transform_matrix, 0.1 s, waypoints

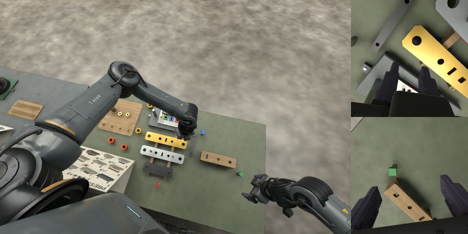R 350 -300 212, 0 0 -100, -98 18 0, 94. L 400 101 111, 0 0 -100, -77 64 1, 34. Base. Camera 206 31 939, 30 20 -93, 56 -83 0
right matrix: -0.176 -0.984 0.003 0.350 -0.984 0.176 0.003 -0.300 -0.004 -0.003 -1.000 0.212; gripper: 0.094
left matrix: -0.638 -0.770 -0.003 0.400 -0.770 0.638 0.005 0.101 -0.002 0.005 -1.000 0.111; gripper: 0.034
base: 0.000 0.000 0.000

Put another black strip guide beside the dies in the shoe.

right matrix: -0.172 -0.985 0.005 0.350 -0.985 0.172 0.000 -0.300 -0.001 -0.004 -1.000 0.212
